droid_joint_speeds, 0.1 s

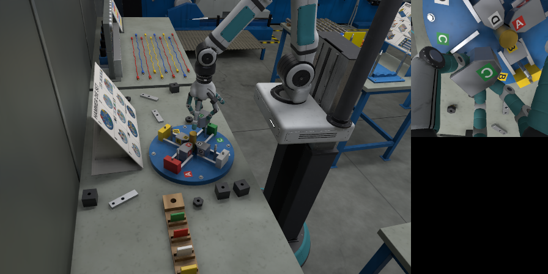R joints 2 4 137 0 39 38, 408 -12 171, 0 0 -100, 77 -64 0, 36, tips 0 -35 146, 111 -36 131, 12 18 145, -12 18 146, -112 -36 130. Torso joints 748. Base. Camera 602 956 835, -17 -76 -62, -98 16 8

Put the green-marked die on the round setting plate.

[0.01, 0.39, 0.02, 0.12, -0.43, -0.08, 0.86, 0.000, 0.000, 0.000, 0.000, 0.000, 0.000, 0.000, 0.000, 0.000, 0.000, 0.000, 0.000, 0.000, 0.000, 0.000, 0.000, 0.000, 0.000, 0.00]
